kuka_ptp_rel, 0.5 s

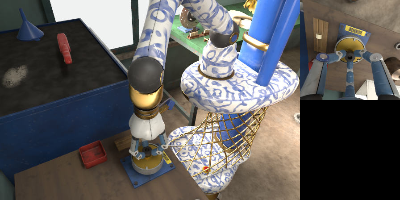R joints -9 46 40 83 -31 63 -29, 503 296 874, -1 -1 -100, 11 99 -1, 22, tips 0 -19 146, 16 10 146, -17 10 146. Torso joints 471. Camera 634 645 1366, -29 -71 -64, -93 37 0

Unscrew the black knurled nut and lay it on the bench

PTP_REL {A1 6.65, A2 5.02, A3 13.01, A4 0.30, A5 -11.21, A6 4.42, A7 -56.13}
GRIP(7.6)
SET_torso({t1 -2.0})
